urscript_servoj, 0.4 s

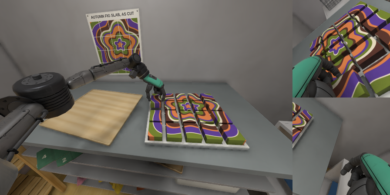R joints 152 91 -107 117 88 -87 27, 450 -380 225, 0 1 -100, 100 0 0, 40, tips 15 9 124, 15 84 125, 6 44 74, -9 40 66, -21 39 60. L joints 108 32 -97 55 128 -71 -60, 647 143 77, -1 0 -100, -20 98 0, 33, tips 15 -14 124, 15 -79 125, 7 -45 63, -10 -42 56, -22 -42 51. Torso joints 185. Base. Head 18 21. Camera 179 29 391, 80 29 -53, 30 -95 -6
servoj([2.6550, 1.5842, -1.8689, 2.0403, 1.5420, -1.5156, 0.4634]) # right
rq_move(149) # right
set_thumb([0.015, 0.009, 0.124]) # right
set_index([0.015, 0.084, 0.125]) # right
set_middle([0.006, 0.044, 0.074]) # right
set_ring([-0.009, 0.040, 0.066]) # right
set_little([-0.021, 0.039, 0.060]) # right
servoj([1.8932, 0.5567, -1.6916, 0.9666, 2.2399, -1.2362, -1.0528]) # left
rq_move(166) # left
set_thumb([0.015, -0.014, 0.124]) # left
set_index([0.015, -0.079, 0.125]) # left
set_middle([0.007, -0.045, 0.063]) # left
set_ring([-0.010, -0.042, 0.056]) # left
set_little([-0.022, -0.042, 0.051]) # left
set_torso([0.185])
set_base([0.000, 0.000, 0.0000])
set_head([0.3141, 0.3673])

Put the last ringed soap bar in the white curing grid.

servoj([2.6553, 1.5850, -1.8686, 2.0409, 1.5420, -1.5160, 0.4633]) # right
rq_move(150) # right
set_middle([0.006, 0.043, 0.074]) # right
set_ring([-0.009, 0.040, 0.065]) # right
servoj([1.8402, 0.5636, -1.6851, 0.9797, 2.2208, -1.1953, -1.0710]) # left
rq_move(207) # left
set_thumb([0.015, -0.029, 0.122]) # left
set_index([0.016, -0.065, 0.123]) # left
set_middle([0.007, -0.044, 0.063]) # left
set_ring([-0.011, -0.042, 0.056]) # left
set_little([-0.021, -0.041, 0.051]) # left
set_base([0.000, 0.000, -0.0001])
